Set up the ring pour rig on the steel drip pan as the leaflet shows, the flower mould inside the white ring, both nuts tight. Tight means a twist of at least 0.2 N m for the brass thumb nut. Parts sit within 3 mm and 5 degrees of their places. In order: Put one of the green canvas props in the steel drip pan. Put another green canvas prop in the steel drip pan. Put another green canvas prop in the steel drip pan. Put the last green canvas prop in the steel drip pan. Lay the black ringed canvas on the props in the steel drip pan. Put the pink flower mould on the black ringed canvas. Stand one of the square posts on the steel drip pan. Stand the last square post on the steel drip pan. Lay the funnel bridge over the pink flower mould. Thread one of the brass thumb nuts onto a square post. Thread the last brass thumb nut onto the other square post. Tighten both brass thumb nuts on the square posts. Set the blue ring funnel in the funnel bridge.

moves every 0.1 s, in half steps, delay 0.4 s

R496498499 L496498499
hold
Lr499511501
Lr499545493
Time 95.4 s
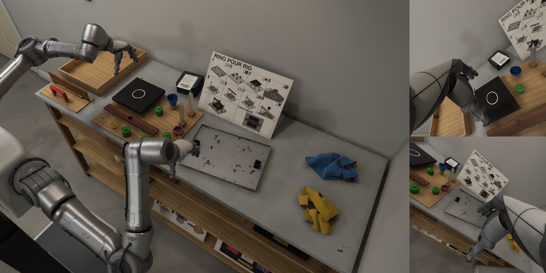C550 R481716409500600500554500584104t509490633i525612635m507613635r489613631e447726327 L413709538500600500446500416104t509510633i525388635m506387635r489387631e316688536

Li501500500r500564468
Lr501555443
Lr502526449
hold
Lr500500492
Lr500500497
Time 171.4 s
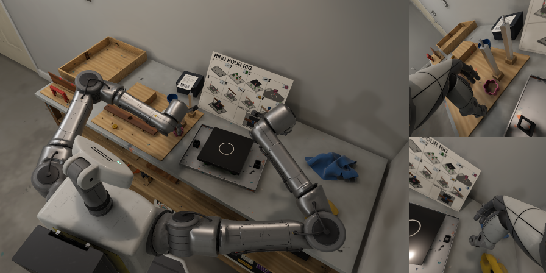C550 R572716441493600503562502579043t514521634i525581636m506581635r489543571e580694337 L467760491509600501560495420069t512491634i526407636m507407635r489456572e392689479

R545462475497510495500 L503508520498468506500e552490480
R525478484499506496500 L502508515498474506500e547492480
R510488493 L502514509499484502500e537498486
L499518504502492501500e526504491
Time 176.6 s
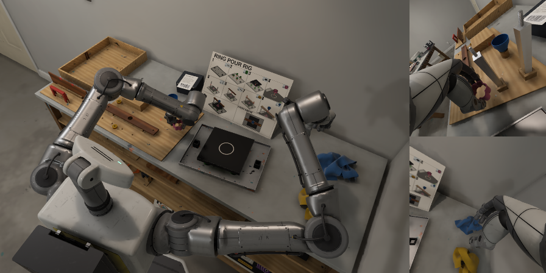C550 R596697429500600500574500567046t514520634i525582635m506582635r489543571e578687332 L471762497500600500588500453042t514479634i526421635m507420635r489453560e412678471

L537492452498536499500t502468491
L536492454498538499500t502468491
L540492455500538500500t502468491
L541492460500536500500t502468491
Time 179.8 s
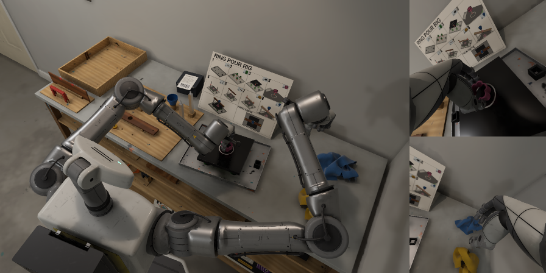C550 R596697429500600501574499567046t514520634i525582635m506582635r489543571e578687332 L526760465498600503464502407042t514479634i526421635m507420635r489453560e433680459

Lt502469491
Lt502469491
Lt502469491
Lt501476494i499512498m500511497
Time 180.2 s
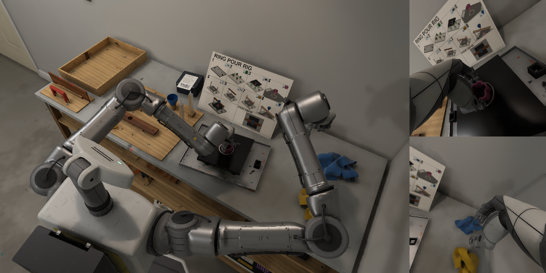C550 R596697429500600501574499567046t514520634i525582635m506582635r489543571e578687332 L526762465498600503464502407042t514479634i526421635m507420635r489453560e434682459

Lt500492499i500504499m500504499
Lt500501500i500499500m500499500
hold
Lt500501500i500499500
Lm500499500
Lt500502500i500497500m500497500
Lt499506500i500494500m500493500r500501503
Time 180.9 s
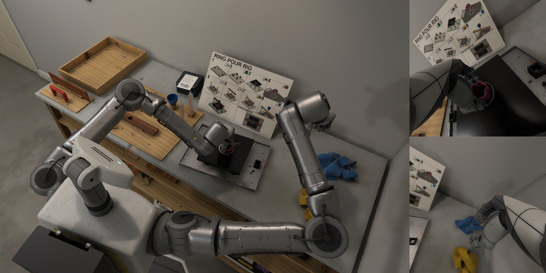C550 R596697429500600501574499567046t514520634i525582635m506582635r489543571e578687332 L526762465498600502464502407044t514480634i526420635m507419636r489453560e434682459

Lt499509500i500491500m500491500r500503506
Lt499506500i500494500m500495500r500503507
Lt500502500r500502507
Lr500501505
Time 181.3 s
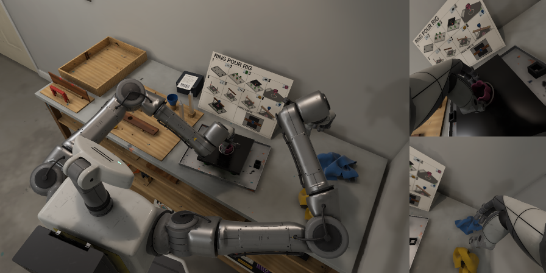C550 R596697429500600501574499567046t514520634i525582635m506582635r489543571e578687332 L526763465498600503464502407049t513482634i526417635m507417636r489453560e434682459

L498494499
L498482499r500500502e502488494
L496466499
L497446497
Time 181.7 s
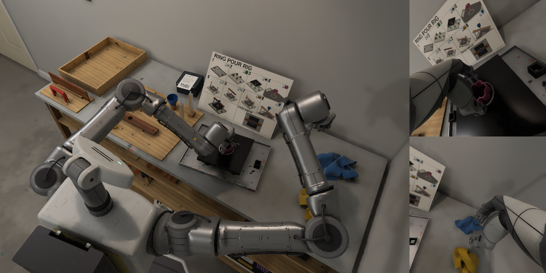C550 R596697429500600501574499567046t514520634i525582635m506582635r489543571e578687332 L526763465498600503464502407062t512489634i526410635m507410636r489456568e434682459

L496436499
L496444499
L499462498
L498480499
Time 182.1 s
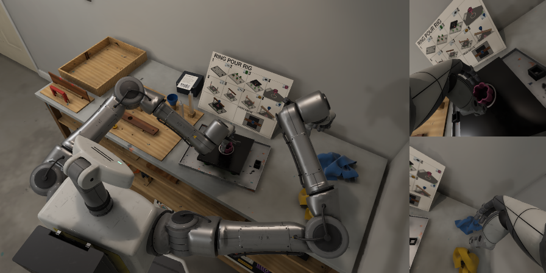C550 R596697429500600501574500567046t514520634i525582635m506582635r489543571e578687332 L526758465498600503464502407062t512488634i526410635m507410636r489457571e434679459

hold
hold
hold
B500501496
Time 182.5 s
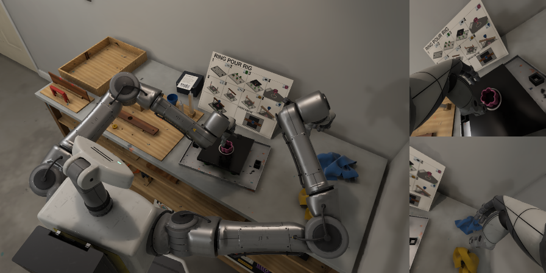C550 R596697429500600501574499567046t514520634i525582635m506582635r489543571e578687332 L526748464498600503464502407062t512488634i526410635m507410636r489457571e432674458

B501503483
B503506466
B505509451
B506510441
B506511436
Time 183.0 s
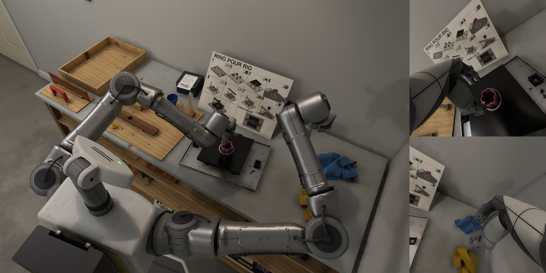C550 R596697428500600500575500566046t514520634i525582635m506582635r489543571e578687331 L527748464498600503463502407062t512488634i526410635m507410636r489457571e432673458

B505511438
B505510445
B504507458
B502504476
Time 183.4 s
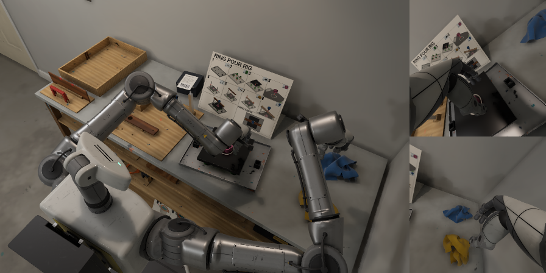C550 R604697403500600500584499554046t514520634i525582635m506582635r489543571e573687313 L542748450499600503449502414062t512488634i526410635m507410636r489457571e445673459

hold
hold
hold
hold
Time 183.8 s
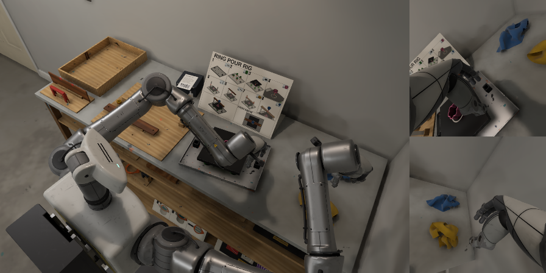C550 R608697379500600501591499541046t514520634i525582635m506582635r489543571e563687293 L553747434499600503437502422062t512488634i526410635m507410636r489457571e460673457

L488494513t500498500i500502500m500502500
L475488528t501495500i500505500m500505500
L458486550500498500500m500505500
L447484568t501495500i500505500m500505500
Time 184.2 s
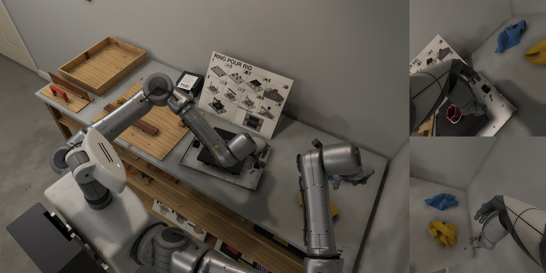C550 R608697378500600500592499540046t514520634i525582635m506582635r489543571e562687291 L553748434499600503437502423062t512488634i526410635m507410636r489457571e461673457

L440484578498496499500t501496500i500505500m500505500e440484556
L437482582t501496500e434484554
L436480584t500498500i499502500m500502499e431488553
L436482584499496502500t501490498i499505499m500506498r500500498e429492550
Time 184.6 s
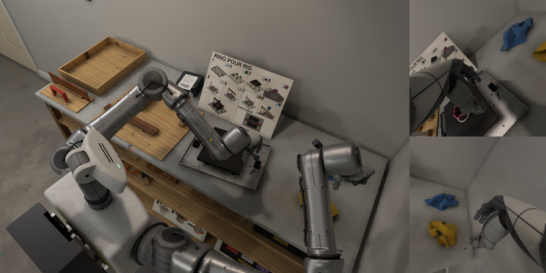C550 R608697378500600501592500540046t514520634i525582635m506582635r489543571e562687291 L547745442499600503437502422053t513484634i526415635m507415636r489457571e456672462

L436482586t500499500i500501500m500501500r500500501e428494546
L436482586498496501500t500495500i500503500m500502500r500500499e425496543
L436482584t499504501i500498500m500497501r500500501e424496539
L436482584500498500500e426498533
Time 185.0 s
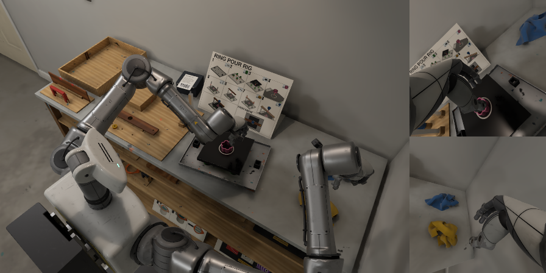C550 R608697378500600501592499540046t514520634i525582635m506582635r489543571e562687291 L534742460500600502439502421045t514480634i526419635m507419635r489457571e441668475

L434482583500496500500i500498500e427500529
L434482583e428502525
L436482584500498500500e429502521
L436482586500496500500e430504517
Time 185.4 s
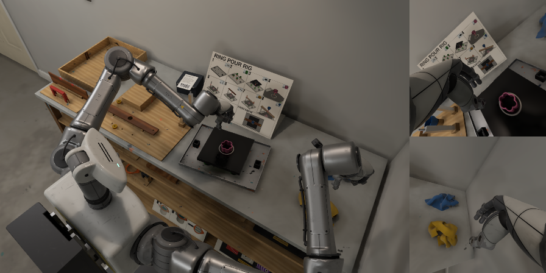C550 R608697379500600501592500540046t514520634i525582635m506582635r489543571e562687291 L521738478500600501441501420040t514477634i525421635m507421635r489457571e424667485

L436482586e433504514
L436482584498498499500e437506511
L436482584498496499500e440506508
L437482582500496500500e444506505
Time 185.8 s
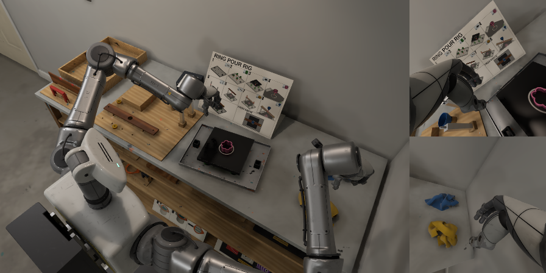C550 R608697378500600501592500540046t514520634i525582635m506582635r489543571e562687291 L507735497500600501442501418043t514479634i525419635m507419635r489457571e406666490

L440482578e451506503
L447486570500498500500
L464502544
L482516520
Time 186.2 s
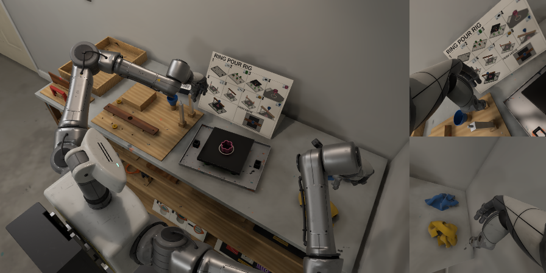C550 R608697378500600501592499540046t514520634i525582635m506582635r489543571e562687291 L494731515500600500444500417043t514479634i525419635m507419635r489457571e391667493

hold
L496502499
hold
hold
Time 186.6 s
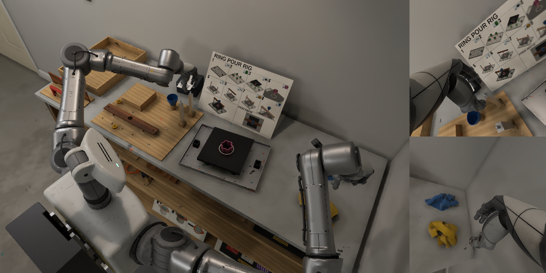C550 R608697379500600500592499540046t514520634i525582635m506582635r489543571e562687291 L484731527500600499445500416043t514479634i525419635m507419635r489457571e381669493

hold
hold
hold
L498498499
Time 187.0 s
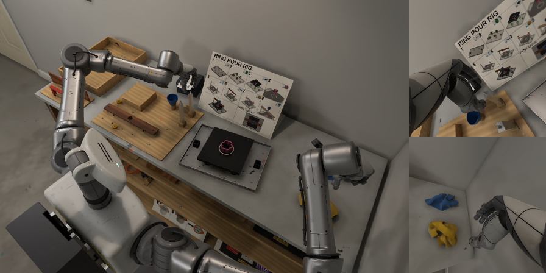C550 R608697378500600500592499540046t514520634i525582635m506582635r489543571e562687291 L484732528500600500445500416043t514479634i525419635m507419635r489457571e380669493

L500498500
hold
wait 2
Lt500501500i500498500m500501500
Lt499508501i499491502m499509496
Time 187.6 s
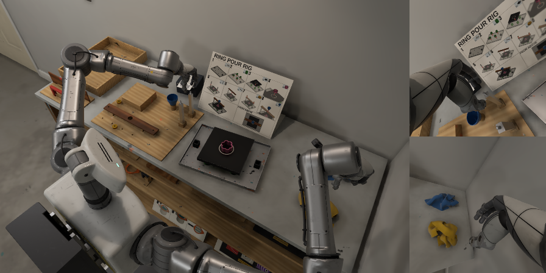C550 R608697379500600500592499540046t514520634i525582635m506582635r489543571e562687291 L484732528500600500445500416043t514479634i525419635m507419635r489457571e381669493

Lt497518501i495482502m499524478
Lt496523500i494475500m500532457
Lt496524498i493478497m501523452
Li495486497m501509469
hold
Lm500500496
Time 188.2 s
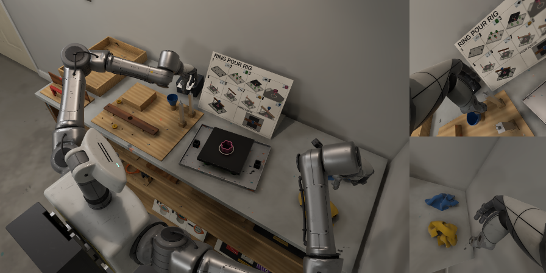C550 R608697379500600500592499540046t514520634i525582635m506582635r489543571e562687291 L484732528500600500445500416053t512490635i523406637m506437622r489457571e381669493

hold
hold
hold
hold
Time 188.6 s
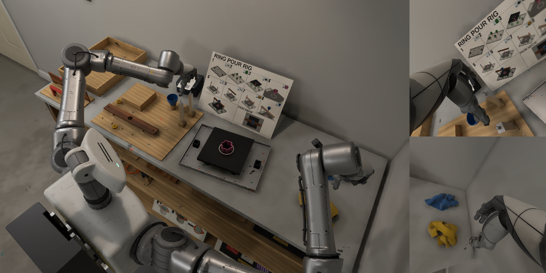C550 R608697379500600500592499540046t514520634i525582635m506582635r489543571e562687291 L484732528500600500445500416074t509510633i517387634m507453581r489457571e381669493

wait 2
L499516498t501497501i500505502
L501534498t501494501i500509502
L500546500t502491501i500511501
L498550499t502490500i500509500
L496544499t502490500
L496532499t502491500i500505499e509512505
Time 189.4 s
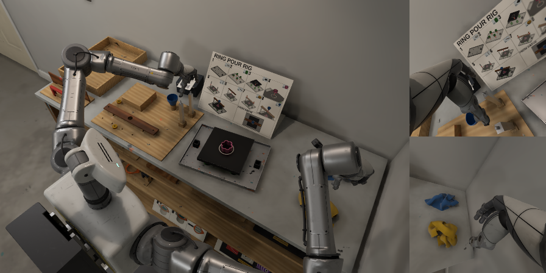C550 R608697378500600500592499540046t514520634i525582635m506582635r489543571e562687291 L485734528500600500445500416072t509509633i517390635m507453580r489457571e381670494

L499518498t502490500i500507499
L499504498t502490500i500510500
Lt502490500i500510500
Lt501497500i500505500
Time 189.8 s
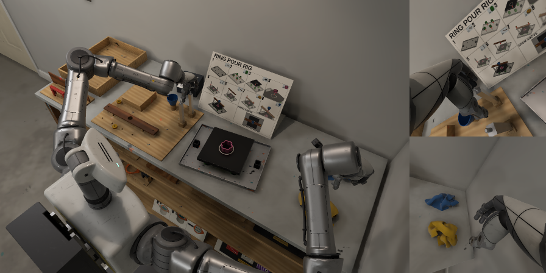C550 R608697379500600500592500540046t514520634i525582635m506582635r489543571e562687291 L485744528500600500445500416053t511496634i517402636m507453580r489457571e382675496

Lt500498500i499505500
Lt500499500i499505500
Li500505500
Lt500498500i500505500
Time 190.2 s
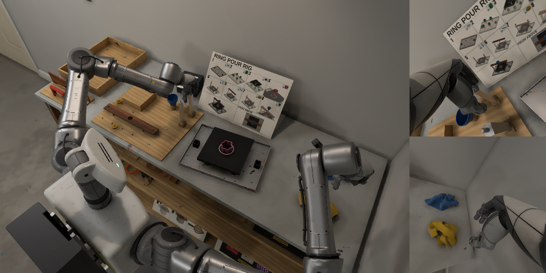C550 R608697378500600500592499540046t514520634i525582635m506582635r489543571e562687291 L485746528500600500445500416035t513485634i517413636m507453580r489457571e383675496

Lt500497500i500506500
Lt501497500
Lt501496500i500506500
Lt501496500i500506500
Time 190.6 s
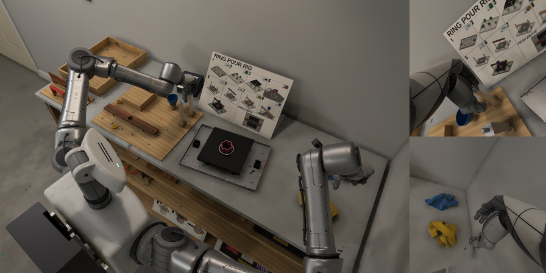C550 R608697379500600500592499540046t514520634i525582635m506582635r489543571e562687291 L485746528500600500445500416032t513484634i516418636m507453580r489457571e383675496

Lt501496500i500506500
Lt501496500i500506500
Lt501496500i500506500
Lt501496500i501506500
